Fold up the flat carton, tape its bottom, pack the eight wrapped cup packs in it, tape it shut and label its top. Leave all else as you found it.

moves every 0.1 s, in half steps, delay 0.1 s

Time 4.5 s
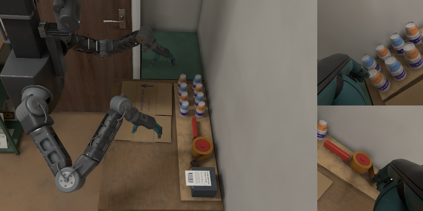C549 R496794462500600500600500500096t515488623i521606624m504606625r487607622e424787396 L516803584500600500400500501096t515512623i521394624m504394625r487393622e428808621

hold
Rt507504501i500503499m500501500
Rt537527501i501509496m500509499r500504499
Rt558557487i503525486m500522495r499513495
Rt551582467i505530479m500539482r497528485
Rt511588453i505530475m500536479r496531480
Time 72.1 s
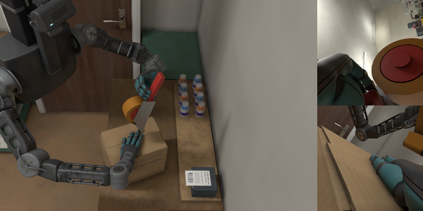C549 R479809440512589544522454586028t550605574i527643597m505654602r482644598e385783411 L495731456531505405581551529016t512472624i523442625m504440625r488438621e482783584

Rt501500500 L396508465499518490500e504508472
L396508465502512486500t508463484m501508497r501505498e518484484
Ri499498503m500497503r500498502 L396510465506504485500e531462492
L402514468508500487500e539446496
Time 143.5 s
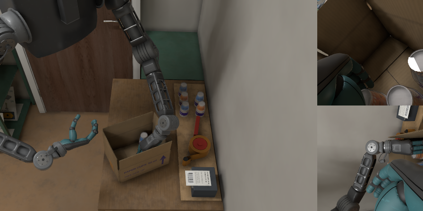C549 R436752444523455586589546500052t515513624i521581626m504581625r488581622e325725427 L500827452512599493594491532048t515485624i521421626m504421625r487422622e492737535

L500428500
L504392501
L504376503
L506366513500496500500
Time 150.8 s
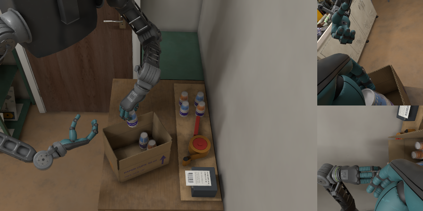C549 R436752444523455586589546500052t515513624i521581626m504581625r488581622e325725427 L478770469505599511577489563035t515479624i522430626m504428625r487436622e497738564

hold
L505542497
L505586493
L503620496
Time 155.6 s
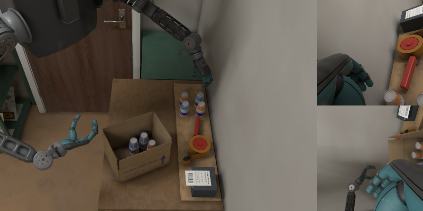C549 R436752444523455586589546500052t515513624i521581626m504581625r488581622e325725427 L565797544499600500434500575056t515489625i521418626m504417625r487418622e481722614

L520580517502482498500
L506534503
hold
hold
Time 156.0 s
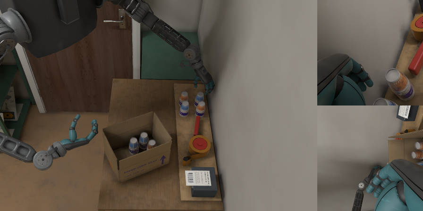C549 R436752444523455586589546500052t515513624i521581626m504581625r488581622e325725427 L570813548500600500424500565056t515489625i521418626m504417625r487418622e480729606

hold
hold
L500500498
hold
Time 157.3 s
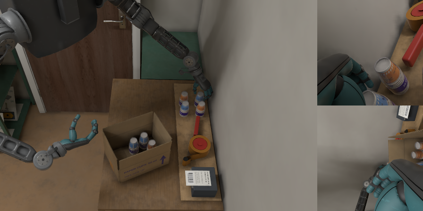C549 R436752444523455586589546500052t515513624i521581626m504581625r488581622e325725427 L570825547500600500424500565046t515484625i521422626m504423626r487423622e482733599

Lt500501500m500500499
Lt500497499i500502499m500502499r500505500
Lt501491498i500503499
Lt501487497i500504498m500503499
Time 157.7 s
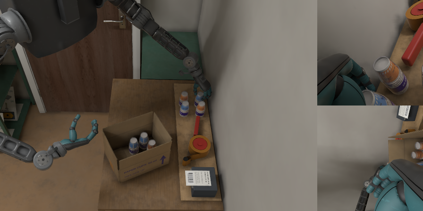C549 R436752444523455586589546500052t515513624i521581626m504581625r488581622e325725427 L570826547500600500424500565038t515482625i521431626m504428625r487434622e482734598

L500496500t501490498
L500466500t500492499
L502428500m501504499
L502390500
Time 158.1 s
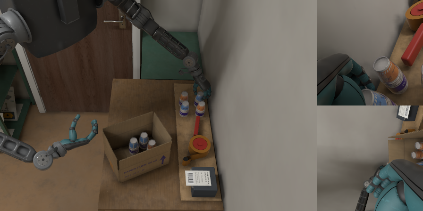C549 R436752444523455586589546500052t515513624i521581626m504581625r488581622e325725427 L570824547500600500424500565036t515480624i521430625m503427625r487435622e482733600

L501370496500502500500
L492360489500514500500
L483360479500528502500t501489498i500505499
L471366465500544502500t501488498i500506499m500504499e523434548
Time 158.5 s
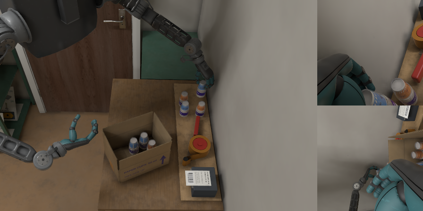C549 R436752444523455586589546500052t515513624i521581626m504581625r488581622e325725427 L570799547501600500426500567036t515480625i521430625m504428625r487435622e480725611

L461374452500556502500
L441396433500564502500m500505499
L427420419500566502500i499507499
L415454403500562502500
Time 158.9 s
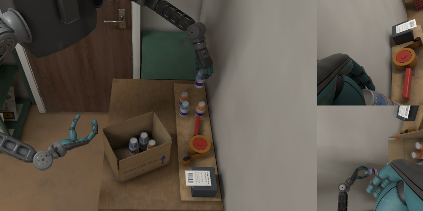C549 R436752444523455586589546500052t515513624i521581626m504581625r488581622e325725427 L561774538500600501454499589036t515480624i521430625m504428625r487435622e485712619

L408482396500556500500
L405500391500554500500
L405504391500552502500
L407504391500552502500
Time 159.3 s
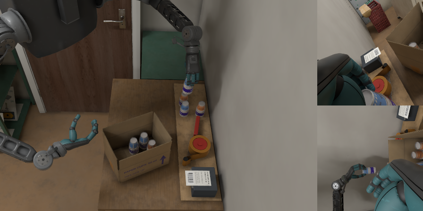C549 R436752444523455586589546500052t515513624i521581626m504581625r488581622e325725427 L543768518501600501493499600035t515480624i521430626m504428625r487435622e494709616

L406504393500550502500e532552430
L404506393498550502500e522566416
L405506391498550502500t501490498i500505499m500504499e518566406
L407504391500552500500t501492498e518560393
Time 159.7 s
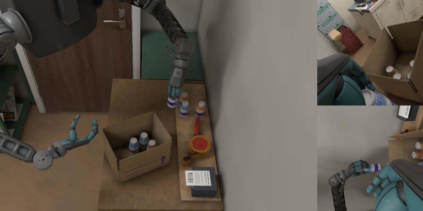C549 R436752444523455586589546500052t515513624i521581626m504581625r488581622e325725427 L526769500501600502525498597035t515480624i521430626m504428625r487435622e501718602

L407502391500552500500e515556385
L407504391500550502500t500492499
L406504393500550502500i500504499m500503499
L406504393500550500500
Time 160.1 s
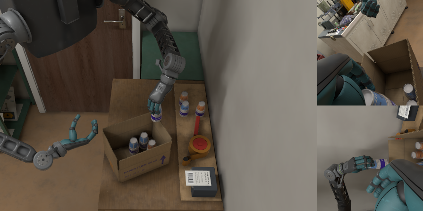C549 R436752444523455586589546500052t515513624i521581626m504581625r488581622e325725427 L503770475501600501561498579036t515480624i521430626m504428625r487435622e504729579

L411502400500548500500t500490498i500505499
L441502435500530500500t501489498m500504499
L477500474t501488498i499506499
hold
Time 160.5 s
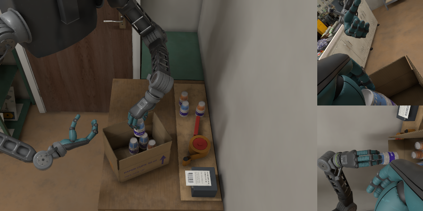C549 R436752443523455586589546500052t515513624i521581626m504581625r488581622e325725427 L486770456502600501583498556036t515480624i521430626m504428625r487435622e503734555

Lt500492499i500505499
L500500500500500502500i500505499
Lm501504499
L502524500
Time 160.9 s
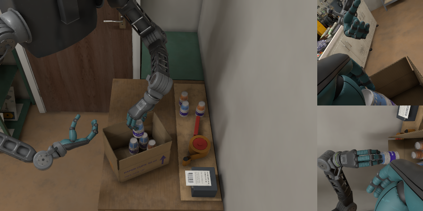C549 R436752444523455586589546500052t515513624i521581626m504581625r488581622e325725427 L486770456502600501583498556036t515480624i521430626m503428625r487435622e503734555

L504564499
L502604498
L500624500
L500634502t501490498i500505499
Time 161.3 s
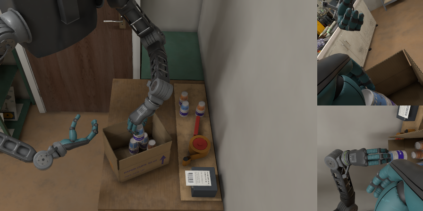C549 R436752444523455586589546500052t515513624i521581626m504581625r488581622e325725427 L487781456501600501583498556036t515480624i521430626m504428625r487435622e501735555

L500636502t501489498i500506499
L500636502t501488498i500507498m500505499
L500632500
L498612500
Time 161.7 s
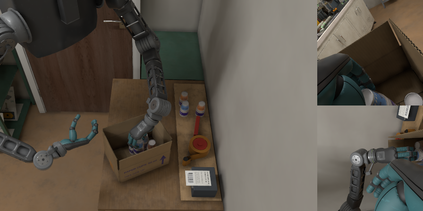C549 R436752444523455586589546500052t515513624i521581626m504581625r488581622e325725427 L487809456501600501583499556035t515480624i521430626m504428625r487435622e494739552

L498576502i499506499
L500542500
L502522500
L500510500t500494499i500503499m500502499
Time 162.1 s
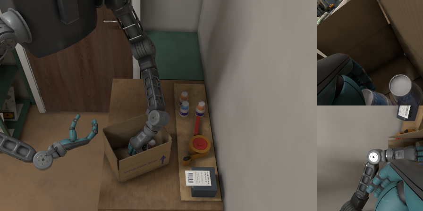C549 R436752444523455586589546500052t515513624i521581626m504581625r488581622e325725427 L487826456501600501583499556035t515480624i521430625m504428626r487435622e489741545

Lt499500500i501500500m500499500
Lt499502500i500498500m500497500r500498500
Lt499504500i500496500m500495500r500495500
Lt500505500i500493500m500494500r500490500
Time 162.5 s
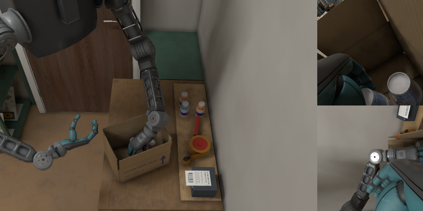C549 R436752444523455586589546500052t515513624i521581626m504581625r488581622e325725427 L487827456501600501583498556038t515482624i522429625m504427625r487435622e489741545

Lt500504500i500493500m500496500r500489500
L500498498t500501500i500496500r500491500
hold
hold
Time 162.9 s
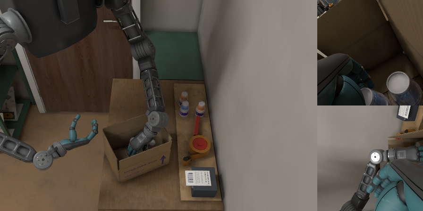C549 R436752444523455586589546500052t515513624i521581626m504581625r488581622e325725427 L487828456501600501583498556049t515486624i522422625m504421625r487423622e489741545

hold
hold
L500466500
L502428500
L504390501
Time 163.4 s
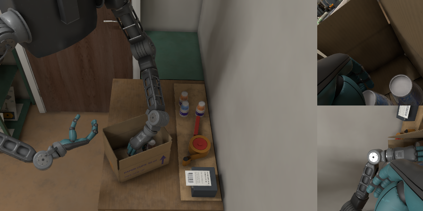C549 R436752444523455586589546500052t515513624i521581626m504581625r488581622e325725427 L486823456501600501583499556048t515485624i522422625m504421625r487422622e489741546

L502372502500498500500
L506364511500496500500
L516370529500490500500t500504500i499496500m500496500r500495500
L532382555502478502500
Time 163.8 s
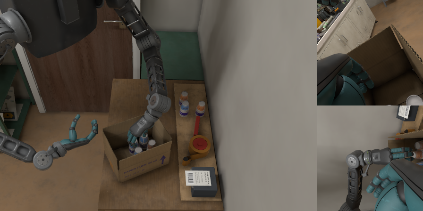C549 R436752444523455586589546500052t515513624i521581626m504581625r488581622e325725427 L488798458502600501582498557048t515485624i521422625m504421625r487421622e496739555

L545404577501466504500m500497500
L563442598501452506500i500499500
L573478612501442506500
L577498620501436508500e480454641
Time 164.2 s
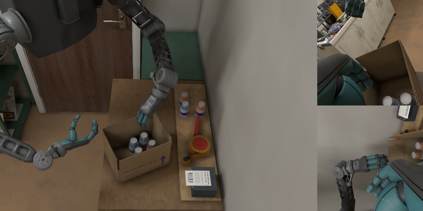C549 R436752444523455586589546500052t515513624i521581626m504581625r488581622e325725427 L498781474499600501564500577056t515489624i521418625m504418625r487417622e501733574

L579502621501434508500e473444633
L580504619501434508500e472434623
L580504619501434506500e474424611
L578502618501434506500e469422599
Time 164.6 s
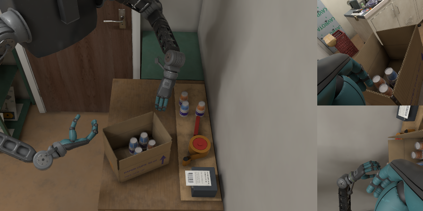C549 R436752444523455586589546500052t515513624i521581626m504581625r488581622e325725427 L514781498493600499522502597056t515489624i521418625m504418625r487417622e497722602

L578502618501434506500e462430583
L576502618501434508500e449446569
L576506618501436508500
L574522616501436506500
